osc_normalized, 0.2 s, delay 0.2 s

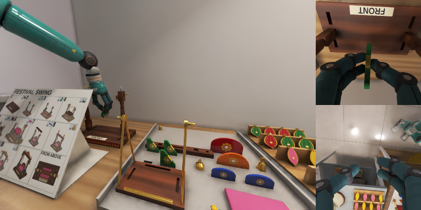R 363 -407 327, 1 1 -100, -65 76 0, 29, tips 0 -24 145, 12 23 146, -12 23 147. L 344 639 154, 23 13 -96, -50 87 0, 2, tips 0 10 145, 12 -10 146, -12 -10 146. Base. Head 46 11. Camera 173 67 285, 68 70 -20, 72 -70 0

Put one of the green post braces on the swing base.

[0.000, 0.000, 0.000, 0.000, 0.000, 0.000, 0.53, 0.000, 0.000, 0.000, 0.000, 0.000, 0.000, 0.000, 0.000, 0.000, -0.174, 0.063, -0.130, -0.006, -0.006, 0.004, 1.00, 0.000, 0.000, 0.000, 0.000, 0.000, 0.000, 0.000, 0.000, 0.000, 0.000, 0.000, 0.000, 0.000, 0.000]
